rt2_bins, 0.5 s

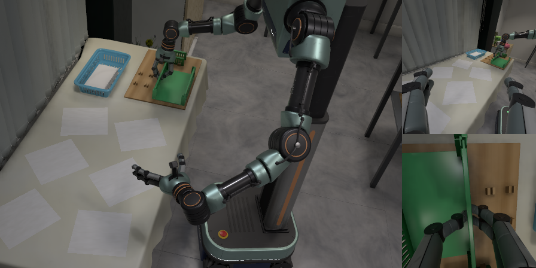R 452 -367 801, 16 9 -98, 95 -30 12, 0, tips 0 -6 144, 12 6 146, -12 6 146. L 490 381 1027, 38 -89 -23, -92 -40 1, 126, tips 0 75 145, 12 -74 147, -12 -74 147. Base. Camera 559 1332 2064, -14 -72 -68, -99 9 11

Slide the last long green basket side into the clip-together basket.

0 128 128 126 128 128 128 255 128 106 144 128 148 140 128 147 139 128 128 128 128 128 128 0 128 128 128 128 128 128 128 128 128 128 128 128
